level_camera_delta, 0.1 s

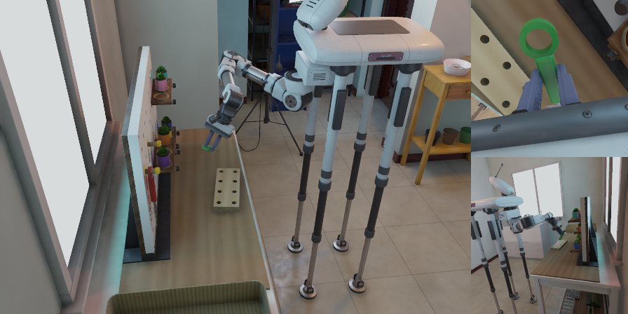R -103 940 1498, -43 88 -19, -85 -33 40, 21. Base. Camera 1116, 0 55 83, 100 0 0

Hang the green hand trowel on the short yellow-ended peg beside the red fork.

R489480455487511509479 B500500500
